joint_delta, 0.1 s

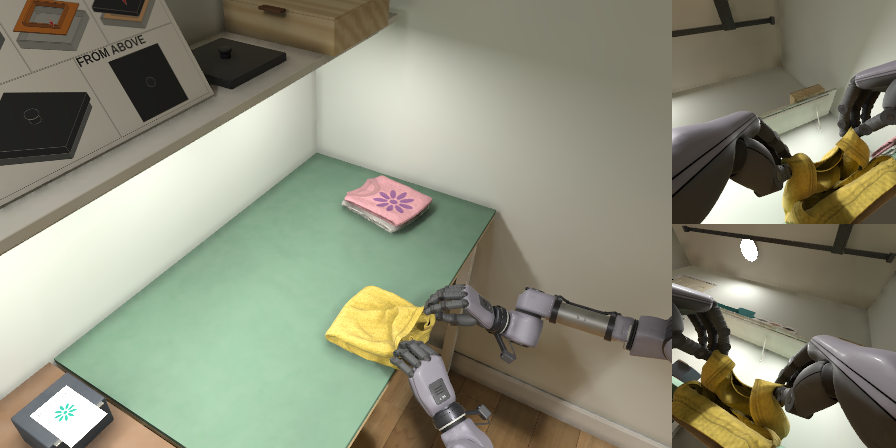R joints -3 0 86 137 -39 -133, 539 -62 56, 86 44 -26, 23 12 97, 0, tips 15 47 121, 21 58 126, 5 56 125, -11 51 122, -29 52 109. L joints -3 -1 87 138 -38 -135, 537 62 56, 87 -43 -26, -23 11 -97, 0, tips 15 -45 121, 21 -58 125, 5 -55 124, -11 -51 122, -29 -53 109. Torso joints 493. Base. Camera 290 749 938, 41 -67 -61, -85 -53 1

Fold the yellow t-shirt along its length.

R505498465551473441500t503520490i499482493m500493497r500500500l500500500 L506501464550473446500t504481490i499517493m500506497r500500500l499499500
